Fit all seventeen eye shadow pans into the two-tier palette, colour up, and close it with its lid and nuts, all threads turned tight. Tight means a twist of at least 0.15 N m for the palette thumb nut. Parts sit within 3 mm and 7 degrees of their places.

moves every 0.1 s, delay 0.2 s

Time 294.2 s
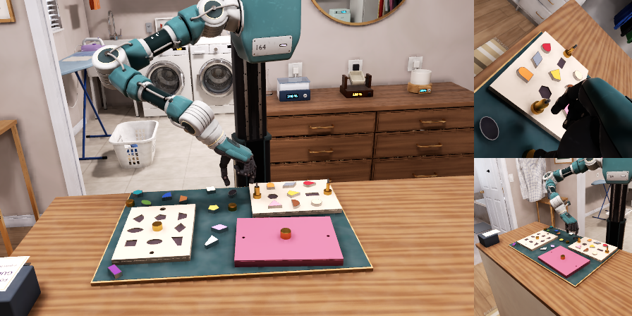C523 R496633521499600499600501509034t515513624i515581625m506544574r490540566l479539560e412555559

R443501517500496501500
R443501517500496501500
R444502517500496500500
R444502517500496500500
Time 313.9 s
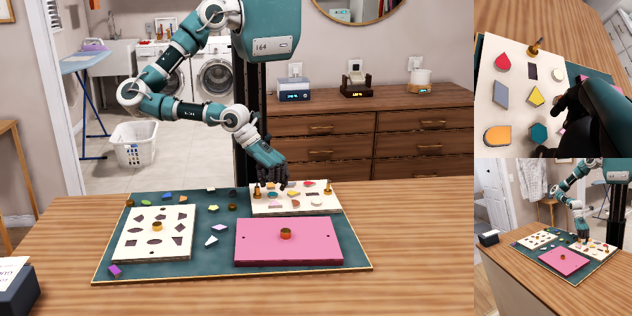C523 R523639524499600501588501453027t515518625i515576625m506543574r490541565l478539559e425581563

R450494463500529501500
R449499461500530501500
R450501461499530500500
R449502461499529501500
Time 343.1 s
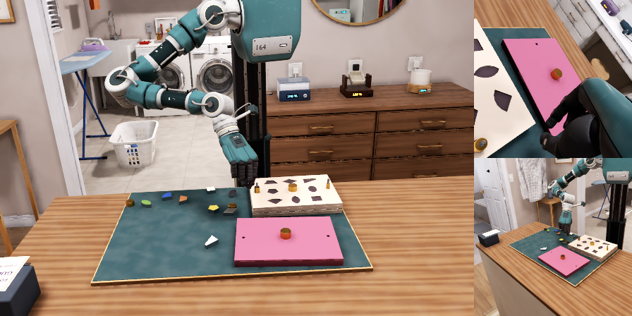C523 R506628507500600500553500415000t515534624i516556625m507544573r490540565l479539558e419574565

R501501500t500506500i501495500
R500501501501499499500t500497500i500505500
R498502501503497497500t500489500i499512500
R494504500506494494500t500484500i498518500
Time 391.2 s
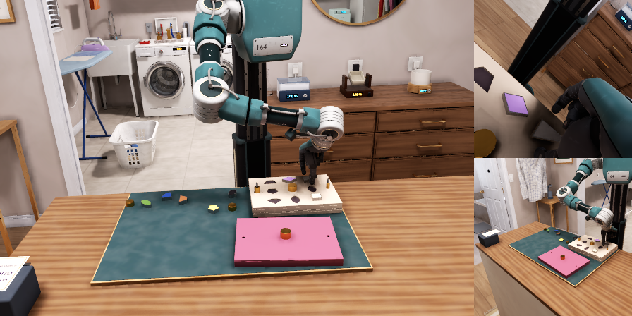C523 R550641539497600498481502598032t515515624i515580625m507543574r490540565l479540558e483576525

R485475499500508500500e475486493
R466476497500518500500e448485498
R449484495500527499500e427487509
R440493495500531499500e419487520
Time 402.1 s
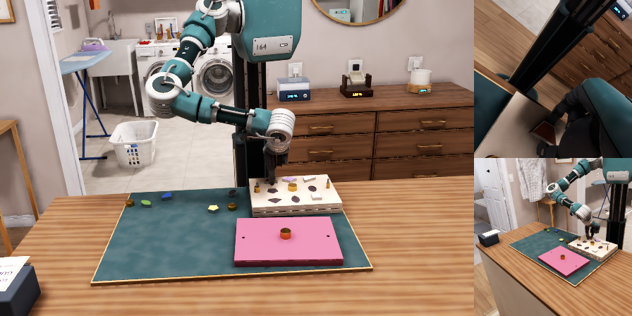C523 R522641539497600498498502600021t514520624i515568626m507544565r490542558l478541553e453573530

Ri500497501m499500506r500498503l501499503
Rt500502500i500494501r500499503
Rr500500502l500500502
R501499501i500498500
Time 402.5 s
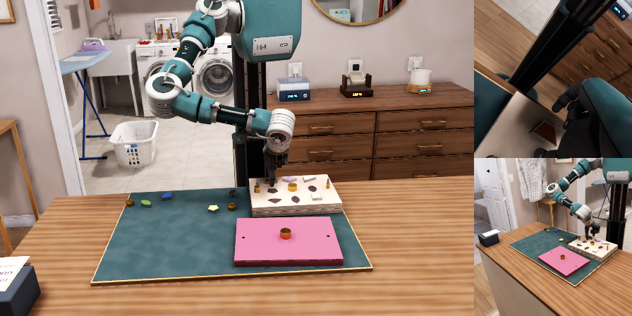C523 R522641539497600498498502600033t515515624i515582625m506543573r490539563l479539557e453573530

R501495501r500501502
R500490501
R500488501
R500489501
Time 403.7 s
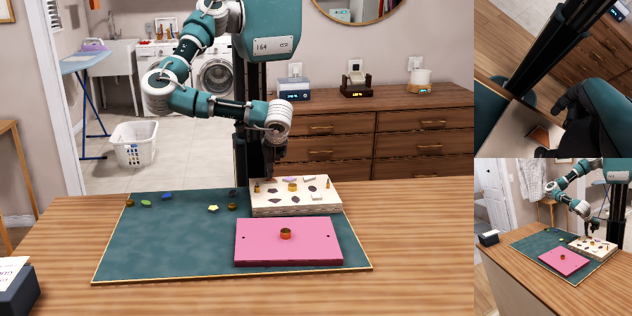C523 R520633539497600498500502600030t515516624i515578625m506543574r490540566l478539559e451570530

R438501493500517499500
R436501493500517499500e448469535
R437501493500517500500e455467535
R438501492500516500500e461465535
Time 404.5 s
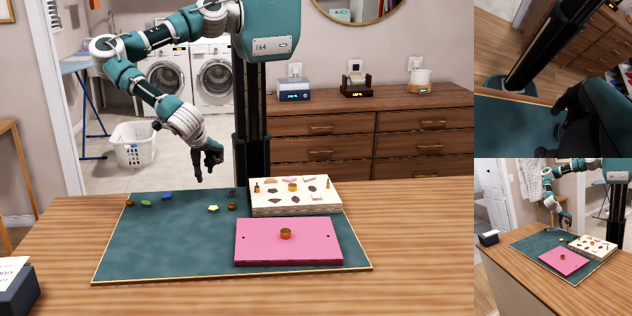C523 R471631532498600500544501590030t515516624i515578625m506543574r490540566l478539559e414549553

R438502492500516500500
R440505492500516500500
R449515494500514501500
R461524495500511501500
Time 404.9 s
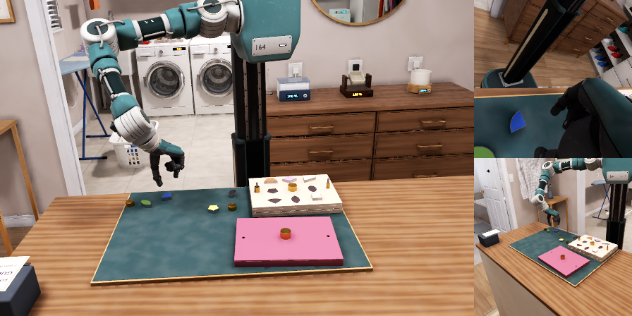C523 R444632528499600500564500576030t515516624i515578625m506543574r490540566l478539559e406539564

R479527497
R493524499500502500500
R501514500
hold
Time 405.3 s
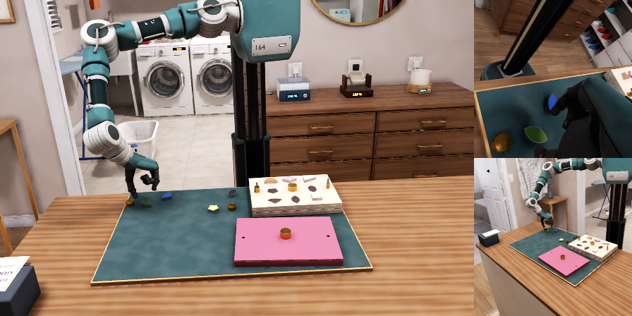C523 R430641526499600501574500567030t515516624i515578625m506543574r490540566l478539559e406540565

R501501501
hold
Rt500503500i500497500
R500505500t500505500i500495500
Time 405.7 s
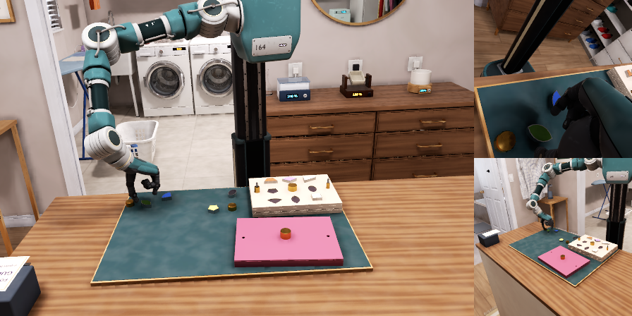C523 R430643526499600501574501567030t515516624i515578625m506543574r490540566l478539559e407542564

R500509500
R501512500t500504500i500496500
R501511500t500504500i500496500
R501509501t500504500i500496500
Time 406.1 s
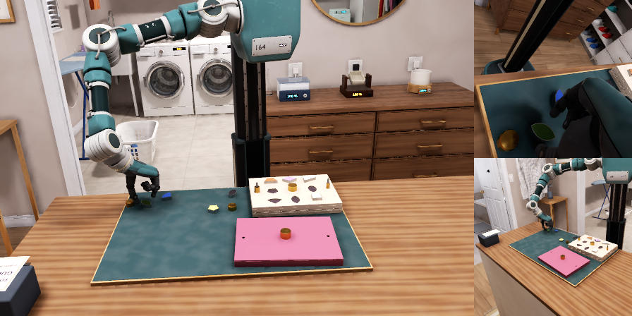C523 R429645526499600500574501567024t515520624i515574625m506543574r490540566l478539559e407543564

R501505501t500504500i500496500
Rt500504500i500496500
R501501500t500505500i500496500
Rt500505500i500496500
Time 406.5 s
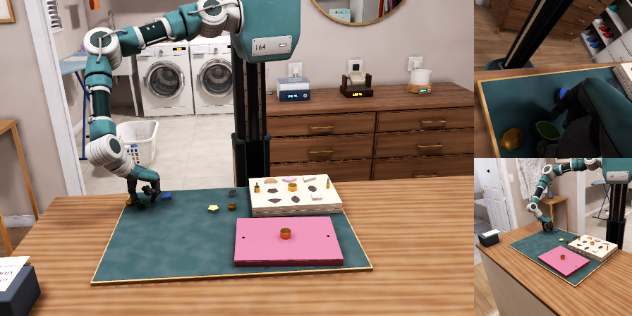C523 R430648526499600501574501567017t515525625i515570625m506543574r490540566l478539559e408545563

Rt500505500i500496500
Rt500504500i500496500
Rt500504500i500495500
Rt500503499i500497499r500500499
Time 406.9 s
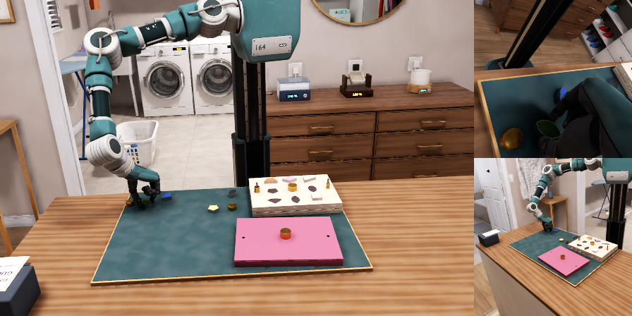C523 R430648526499600501574501567010t515530625i516566626m506543574r490540566l478539559e408545563

Rt500507498i500493498m500500497r500500497l501501498
Rt501509497i501492497
Rt501510498i501491498m500500497r500500497l501501497
Rm500500497r500500497
Rm500500497l500500498
R501500500m500500497r500500497l500500498
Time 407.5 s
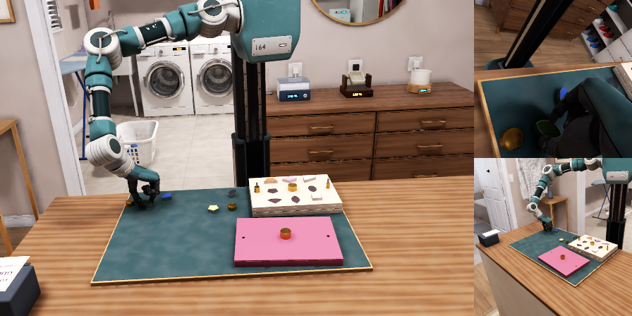C523 R430648526499600500574501567008t515531625i515564625m506544571r490540563l479540556e408545563

R501498500
R501496500t500509497m500500497r500500497l500501498
R501495501
R500494501m500500497r500501497l500501498
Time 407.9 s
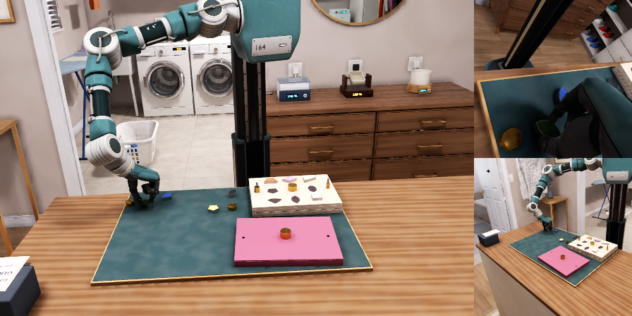C523 R430647526499600500574501567008t515531625i515564626m506544568r490540560l479540554e408545563

R500493500
Rm500501498l500501498
hold
Rt501508498m500501498r500501499
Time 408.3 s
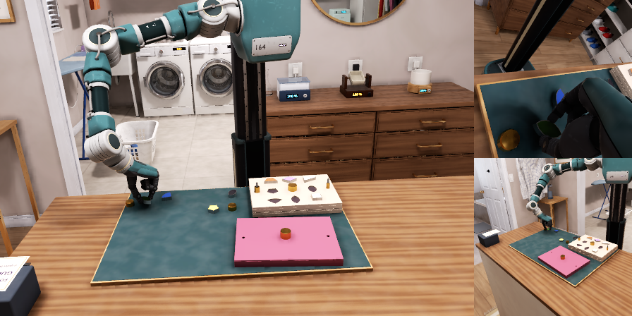C523 R429645526499600500574501567008t515532624i515564626m506544565r490541557l478541552e407543564

hold
R502498501
R506486500500501500500
R512475498500503500500
R525474496500506500500
R539481494500509500500
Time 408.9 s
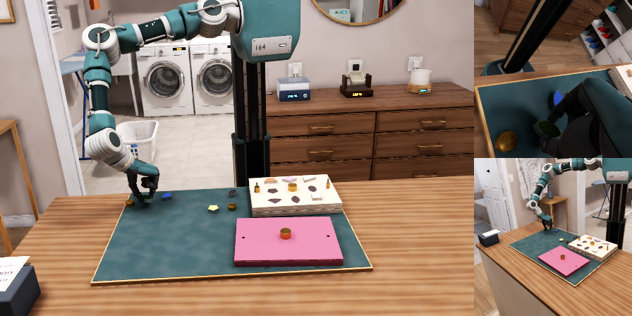C523 R430643526499600501574500567008t515531624i515564626m506545562r490542556l478542551e406542564

R548489492500511500500
R551496491500511500500
R552500491500511500500
R551501492500512500500
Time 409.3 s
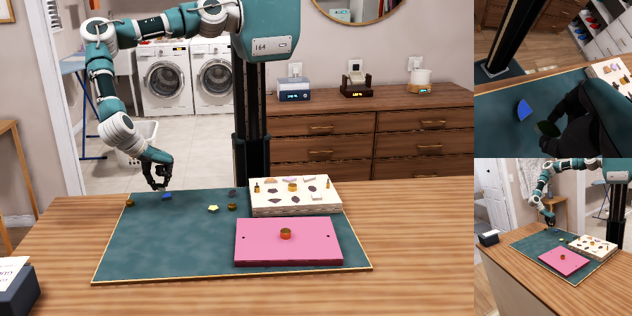C523 R444634524498600500582501558008t515531624i515564626m506545562r490542556l478542551e405539566

R551500492500512499500e506506488
R551500492500512499500
R551500492500512500500
R551501493500512500500
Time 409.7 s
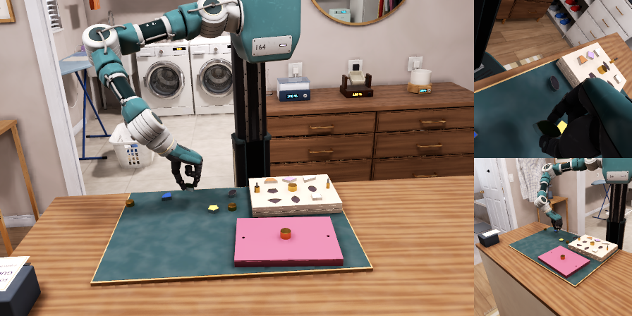C523 R466634520498600501590501543008t515531624i515564626m506545562r490542556l478542551e408543561

R551500492500512500500
R551500493500511499500
R551500493499511499500
R550500492499512500500
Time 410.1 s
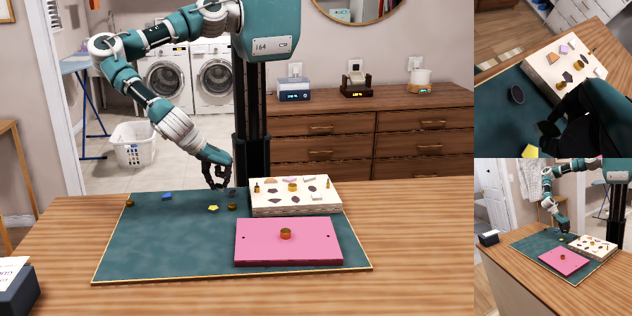C523 R487634517498600501596501527008t515531624i515564626m506545562r490542556l478542551e413549554

R551500492500512500500e519511478
R551501493500512500500
R551500493500512500500
R550500493500512500500
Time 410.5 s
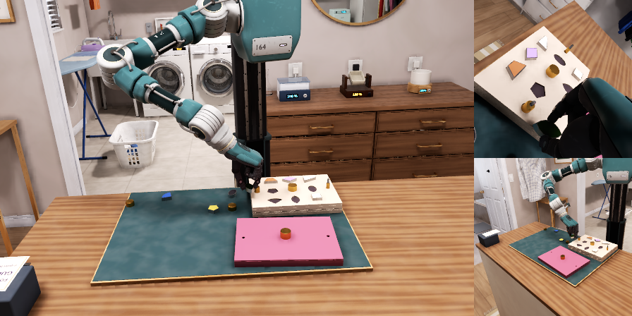C523 R508634514499600501599501511008t515531624i515564626m506545562r490542556l478542551e421556546

R549502493500512499500
R545505494500511499500
R532511497500508500500
R517515499499504500500
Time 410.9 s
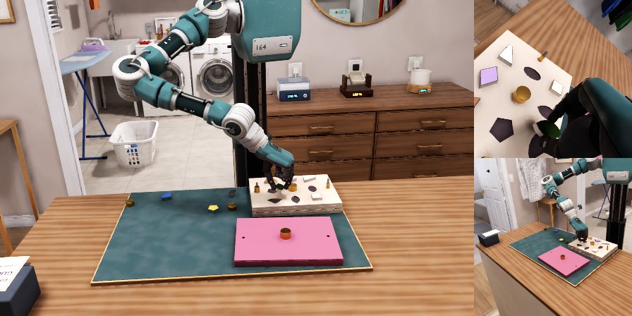C523 R529634511499600501600501495008t515531624i515564626m506545562r490542556l478542551e433563537

R505512500
hold
hold
hold
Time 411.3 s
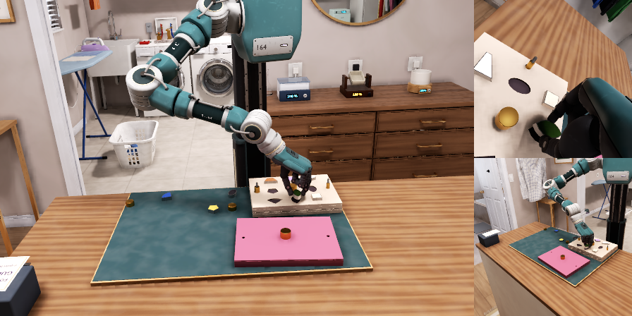C523 R538638510499600501599501488008t515531624i515564626m506545562r490542556l478542551e440568535

R500504501
R499507501500501501500
R499506502
R501503502
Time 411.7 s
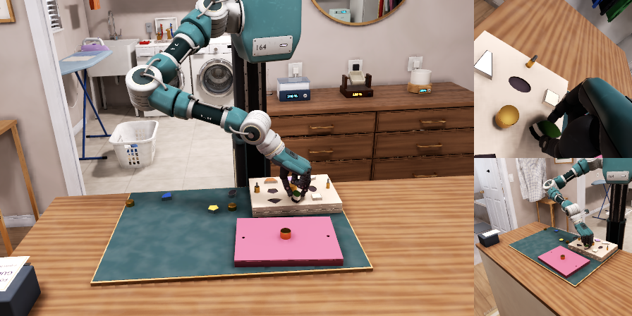C523 R537639510499600500599501488008t515531624i515564626m506545562r490542556l478542551e440568535

R501502502
R500501501
R499501500
R500501500
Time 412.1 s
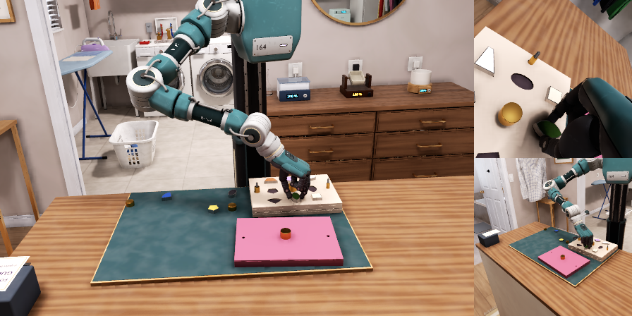C523 R537641510499600500599501487008t515531624i515564626m506545562r490542556l478542551e440569535

R501501500
R502501500
R502501501
hold
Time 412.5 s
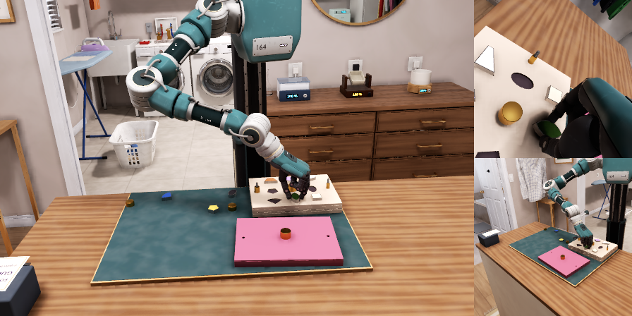C523 R537641510499600500599501487008t515531624i515564626m506545562r490542556l478542551e440569535

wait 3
R500502502
hold
hold
Rt502508498r499501500
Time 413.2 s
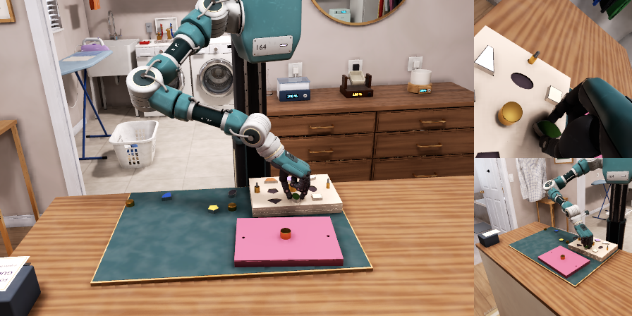C523 R537641510499600500599501487008t515531624i515564626m506545562r490542556l478542551e440569535

hold
hold
Rt501504499i501495499
Rt499500500i500500501r501499500
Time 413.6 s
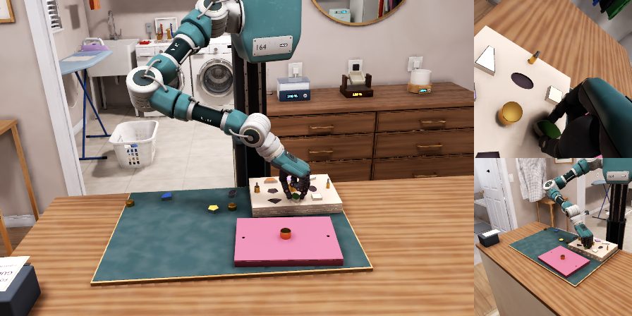C523 R537641510499600500599501487008t515531624i515564626m506545562r490543556l478542551e440569535

Rt500499500i500501500
Rt500499500i500502500
R500502501t500498500i500503500
Rt500497500i500503500
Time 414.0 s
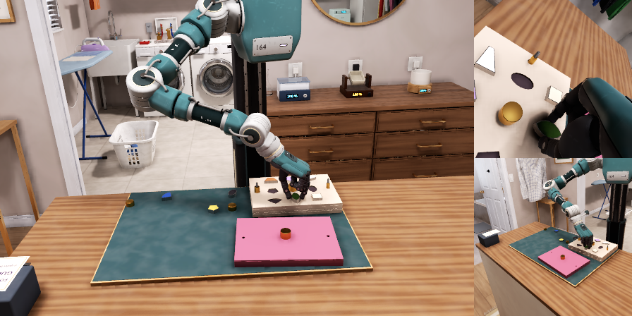C523 R537641510499600500599501487011t515530625i515565626m506545562r491542556l478542551e440569535

Rt500490500i500510500m500499504r499500503l500499503
Rt500487500i500516499m500499506r499499504
Rt500487500i500517499m500501507r499501505l501498506
Rt500491499i500512499m500500506r500499505l501499503
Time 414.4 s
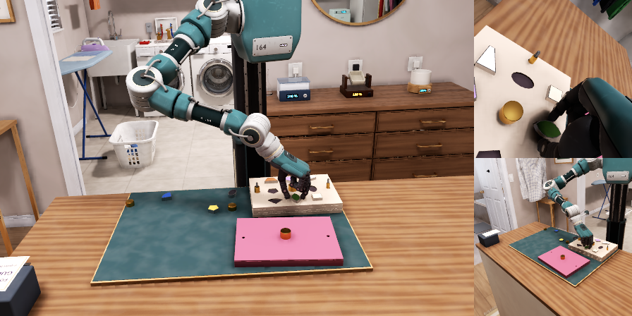C523 R537641510499600500599501487018t515524625i515571626m506544564r490542558l478541552e440569535

Rt500494499i500501500m500500505r500499505l500500502
Ri500495501m500499504l500500502
Rt500501500i500498501r500500503l500499503
R501500501t500508500i500495500r500500501l501499502
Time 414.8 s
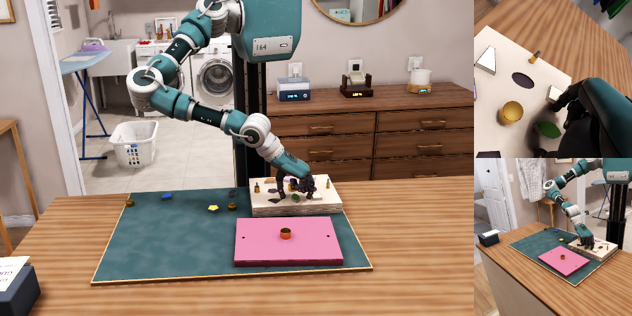C523 R537641510498600500599502487036t515513624i515584625m506544572r490540564l478540556e440569535

R499493502t501512500i501492500m500500497r500500497l501500498
R497479503r500500497
R485472510t500496500i499500500m500500501r500500501l500500502
R466476522i499503500r500500502l500500502
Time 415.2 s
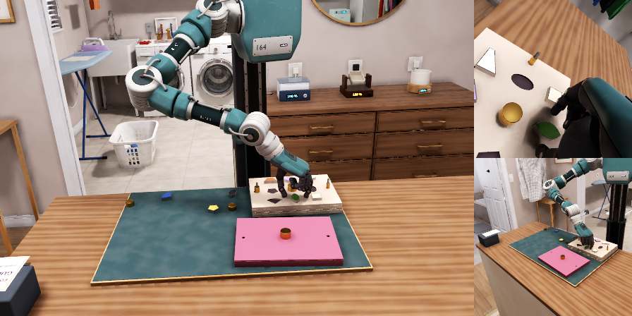C523 R536639510499600500599501487024t515521624i516576625m506544572r490540564l479539557e440569535

R451487532500499500500r500500502
R445495535r500500501l500500501
R444501535
R445505535
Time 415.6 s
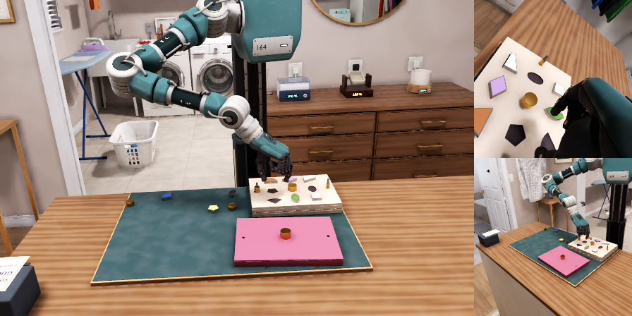C523 R521630519499600500599501487030t515516624i515578625m506544574r490540565l478539558e426560542

R451513532
R461524526
R474530517
R488529508
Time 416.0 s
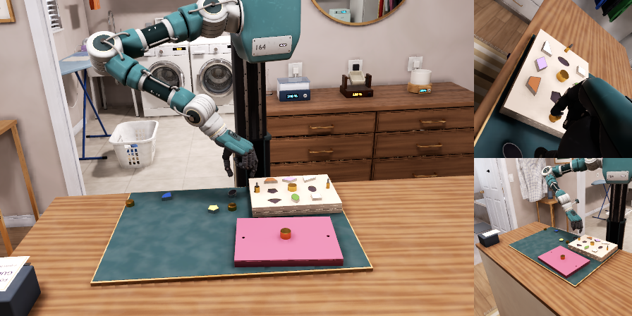C523 R498633533500600500599500487031t515515624i515578625m506544574r490540566l478539559e410548558

R498521502
R501511500
hold
hold
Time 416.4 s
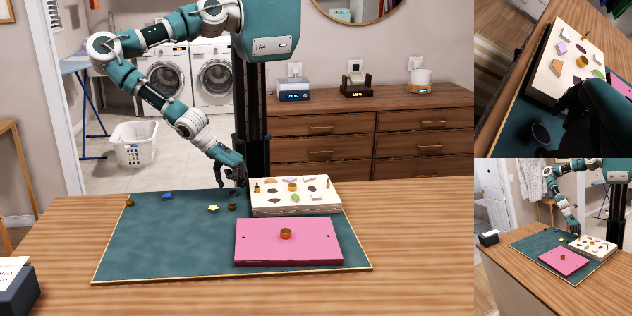C523 R493643536499600501599501487031t515515624i515578625m506544574r490540566l478539559e409548561

R501501501500499500500
hold
hold
hold
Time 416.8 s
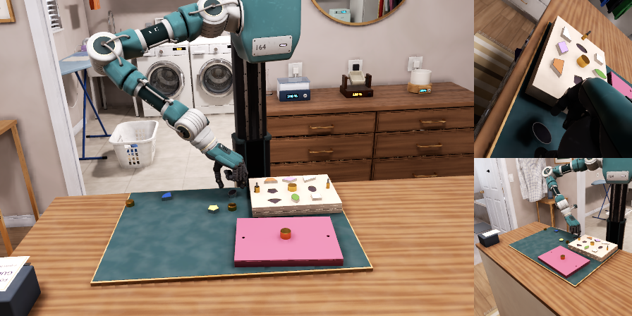C523 R493643536499600501599501488031t515515624i515578625m506544574r490540566l478539559e409548561

hold
R502500500
R502500499
hold
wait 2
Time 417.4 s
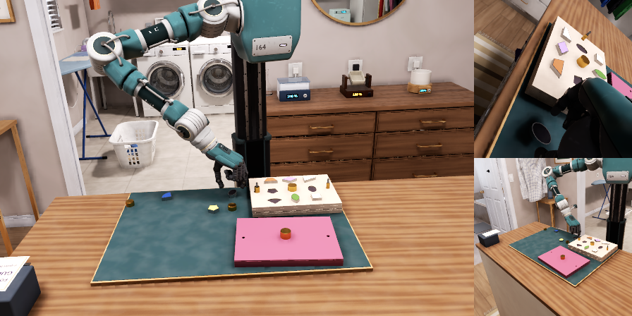C523 R493643536499600501599501488031t515515624i515578625m506544574r490540566l478539559e409548561

R501506500t500505501i500495500
R501510500500499500500
R501512500t500505500i500495500e502501496
R501512500t500505500i500495500e502500495
R502509500t500505500i500495500e502501497
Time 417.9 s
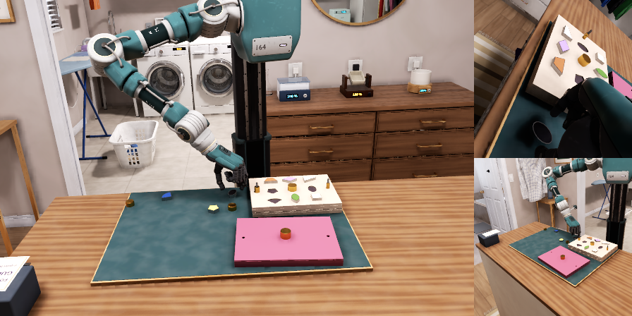C523 R493645535500600501599501489026t515518625i515575625m506544574r490540566l478539559e410550560

R501506500i500495500
Rt500504500i500495500
Rt500505500i500495500
Rt500505500i500494500
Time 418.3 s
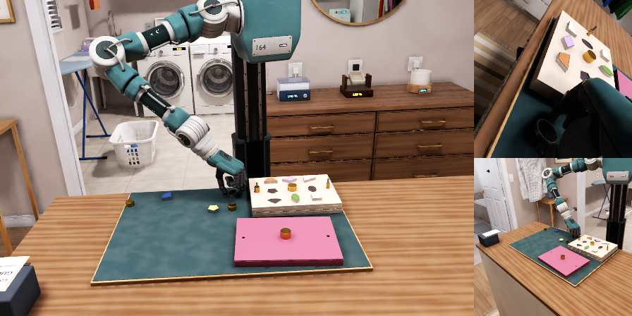C523 R493648535500600501599501489018t515524625i515569626m506544574r490540566l478539559e411551559

Rt500505500i500494500
Rt500502500i500496500
Rt500504499i501495499r500500499
R501501501t500509497i501491497m500500497r500500497l501501498
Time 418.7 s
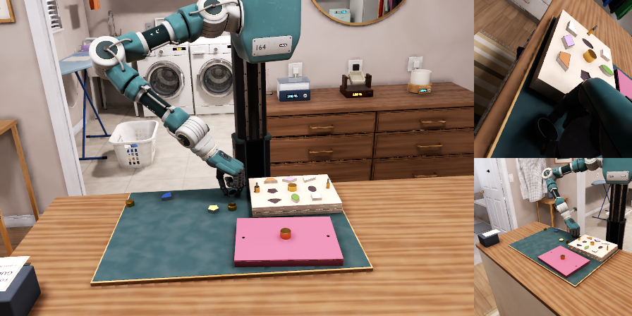C523 R493648535500600501599501489011t515528625i515564626m506544574r490540566l478539559e411551559

hold
Rt501511497i501490497m500500497r500500497l501501497
Rm500500497r500500497
Rm500500497l500500498
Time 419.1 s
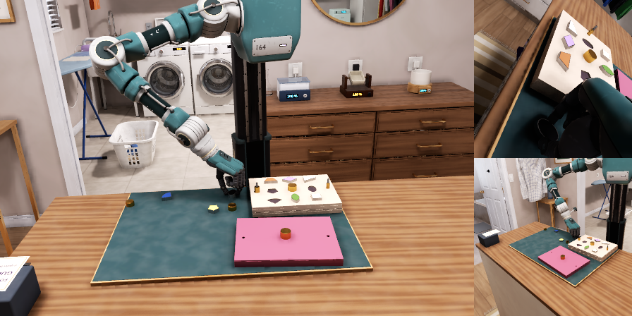C523 R493648535500600501599501489010t515529624i515563626m506544572r490540564l479540558e411551559

Rm500500497r500500497l500500498
hold
Rm500500497r500501497l500501498
R501500500
R501499500m500500497r500501497l500501498
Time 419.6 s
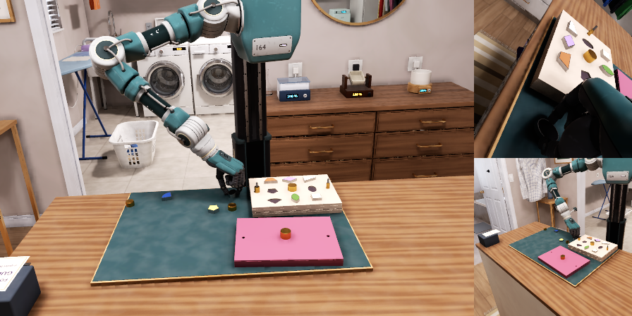C523 R493648535500600501599501489009t515529624i515562625m506544568r490540560l479540555e411551559

R501497500
R501495501m500501497r500501498l500501498
R501494501
R501494500
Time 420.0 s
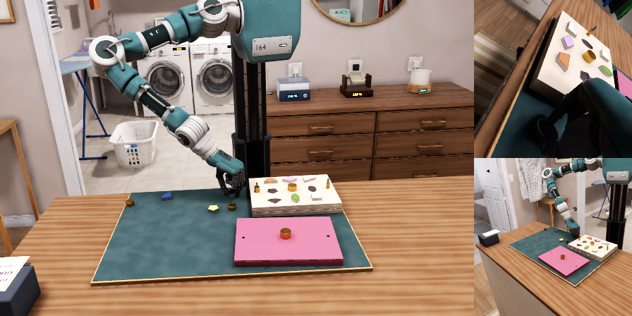C523 R493648535500600501599501489009t515529624i515562625m506544565r490541557l478541552e411550559

R502496500
hold
hold
hold
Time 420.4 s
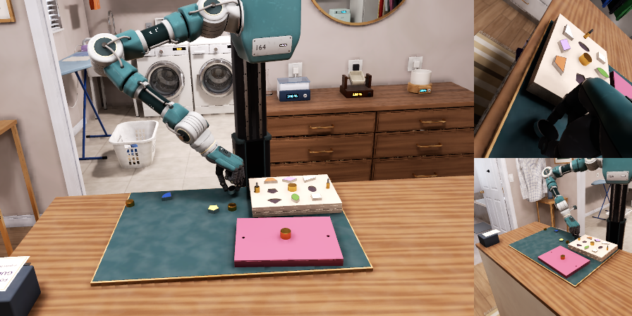C523 R493645535500600501599501489010t515529624i515562625m506545563r490542556l478542551e410549559

R504489500500499501500
R510477499
R523474496500497500500
R535480493500495500500
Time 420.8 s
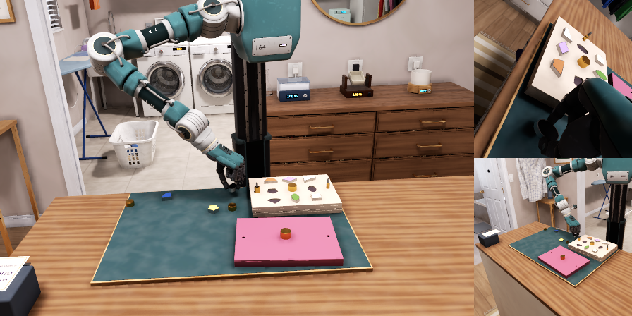C523 R494642535499600501599501490010t515529624i515562625m506545563r490542556l478542551e410548559

R544488491500494501500
R547495490500495501500
R547499490501495500500
R546500491500494500500
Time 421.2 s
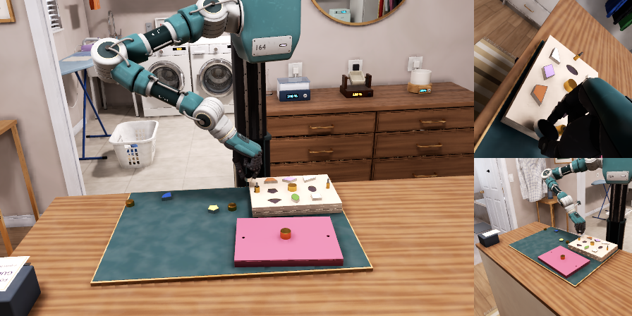C523 R509634532498600501600502497010t515529624i515562625m506545563r490542556l478542551e414552554

R547501491500494500500
R547501492500494500500e536516471
R547500491500494500500
R546500492500494500500
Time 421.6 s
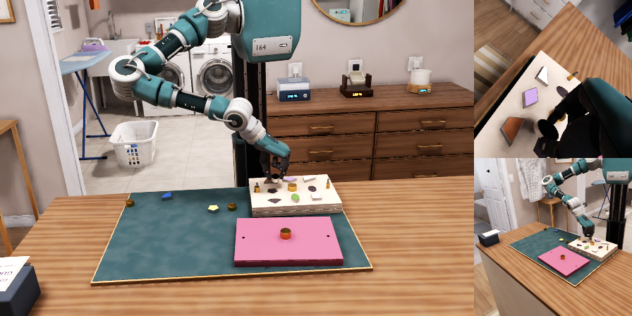C523 R528634528498600501600502505010t515529624i515562625m506545563r490542556l478542551e428563542

R544502492500495500500
R540505493500495500500
R526511496
R512515499
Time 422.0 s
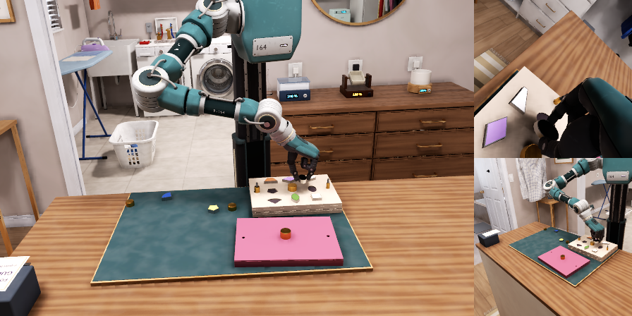C523 R547635525497600501599503513010t515529624i515562625m506545563r490542556l478542551e444569532

R503512501
hold
hold
hold
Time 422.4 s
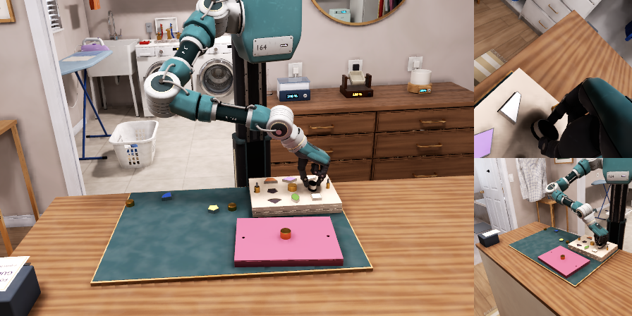C523 R551639524497600501599503515010t515529624i515562625m506545563r490542556l478542551e452572530

R500503501499499500500t502510498r499501500
R500505501
R501505502500499501500
R502503502
R501502501
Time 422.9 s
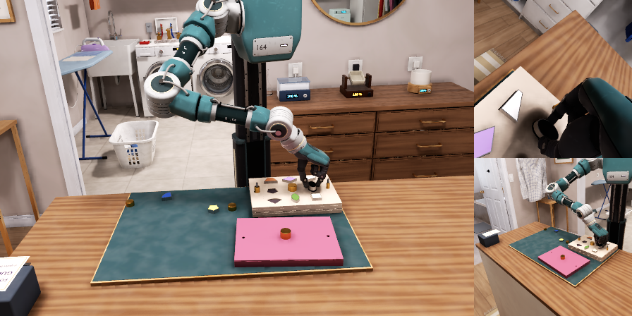C523 R551640524497600500599503516010t516529624i515562625m506545563r490543556l478542551e452573531

R499502501
R499501500
R500501500
R501502500
